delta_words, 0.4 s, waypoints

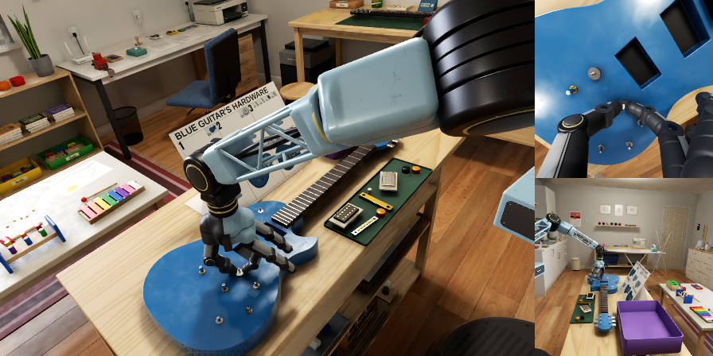R -141 628 555, 0 100 0, 100 0 8, 10, tips 0 -16 175, 30 117 163, 0 17 177, -30 118 163. Camera 698, -7 57 82, 99 12 0

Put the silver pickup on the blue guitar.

R up 33 away 1 cw 1 open 4t500496501i500505496m500501500r500505496
